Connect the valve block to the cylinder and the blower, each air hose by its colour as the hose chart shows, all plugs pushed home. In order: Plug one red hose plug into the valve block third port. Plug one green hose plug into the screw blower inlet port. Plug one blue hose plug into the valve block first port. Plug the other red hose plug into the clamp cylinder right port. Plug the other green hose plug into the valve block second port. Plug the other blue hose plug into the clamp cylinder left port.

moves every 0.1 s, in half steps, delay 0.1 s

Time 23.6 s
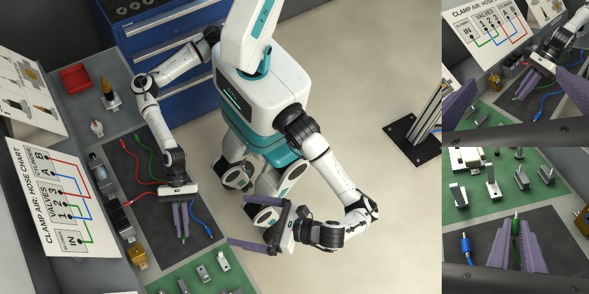C559 R456850378505560420400509500012e422806500 L501790369410532530533505594128e599821387

R477494491497534492500e513522490
R477498491495534493500e517526488
R475498493495536491500e519526488
R475498493497534490500
R475500493497534490500
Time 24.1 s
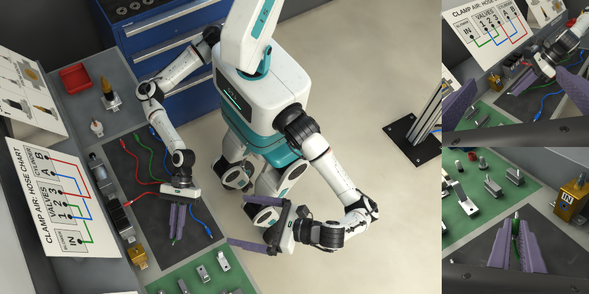C559 R449849375484558420407518532012e427811496 L501790369410532530533505594128e599821387

R475500495497534492500
R477500495497534492500
R477500495497534490500e521498473
R477502495497534490500e517484472
R475502495497534492500e519478470
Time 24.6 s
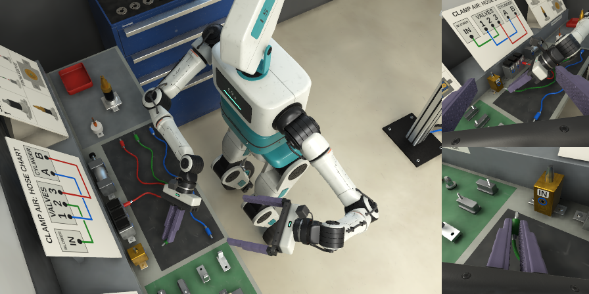C559 R442849374464558427424527559012e432813490 L501790369410533530533505594128e599821387

R475504495497534492500e520476469
R475506495497534490500e522476469
R475510493497532490500e524476469
R475512493497530492500e528480468
R479508494499524494500e525484475
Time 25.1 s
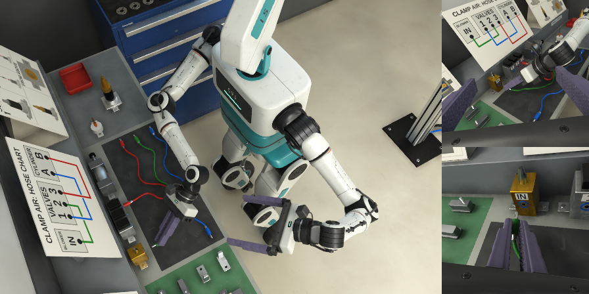C559 R435851372447560439448534579012e439807481 L501790369410532530533505594128e599821387

R487506495500514496500e516488484
R494504499500506498500e505492493
hold
hold
hold
hold
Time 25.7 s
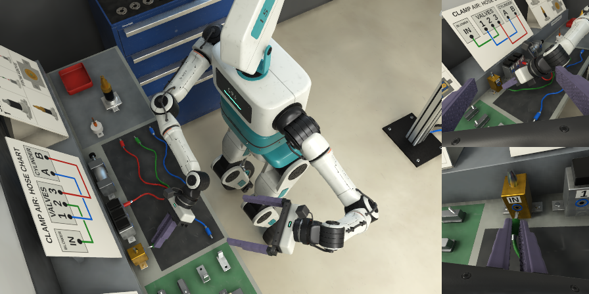C559 R434852372445561443454535582012e441805479 L501790369410532530533505594128e599821387

hold
hold
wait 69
R500500498502500496500
R500500498503498492500e494484501
R498500498507494487500e488474501
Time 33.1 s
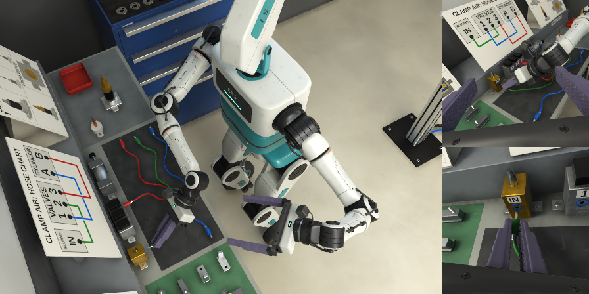C559 R434852372447563443455536582012e441803479 L501790369410532530533505594128e599821387

R496500498510492483500
R500500496508492485500
R500500498505496489500
R500500500
hold
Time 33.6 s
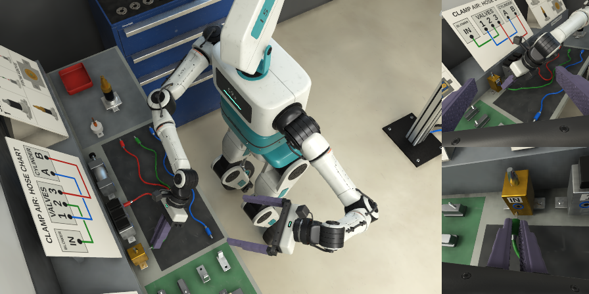C559 R433852371457572445455536582012e439801480 L501790369410532530533505594128e599821387

R500500500500500500500
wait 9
R491500495
R485500492
R483498492
R485498494
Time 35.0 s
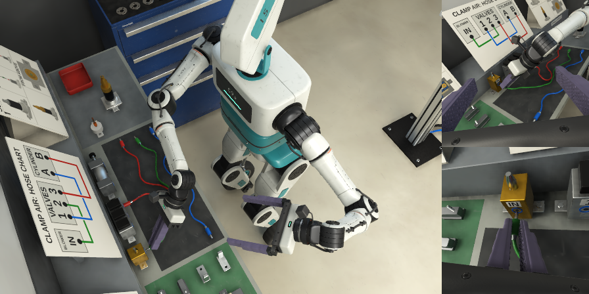C559 R431853370457572445455536582012e439801479 L501790369410532530533505594128e599821387

R483500492500500502500
R475500491
R463500490498504504500
R457498491497506508500
R448498490
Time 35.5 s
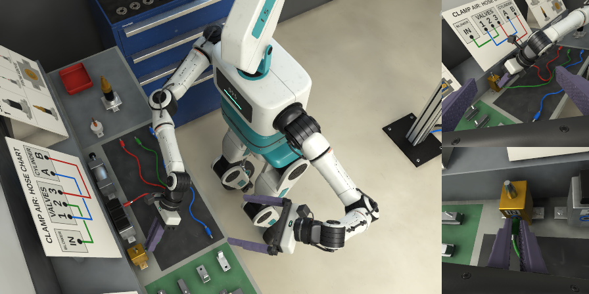C559 R428852369457572446455535582012e440800479 L501790370410532530533505594128e599821387

R451498494497506508500
R449498494
hold
R463498494497506508500
R477500497497504504500
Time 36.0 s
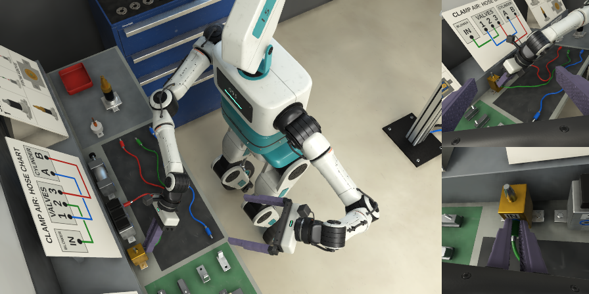C559 R427852368457572446455535582012e440800478 L501790369410532530533505594128e599821387

R492500499498502502500
R504500502500500500500
R506500501
hold
hold
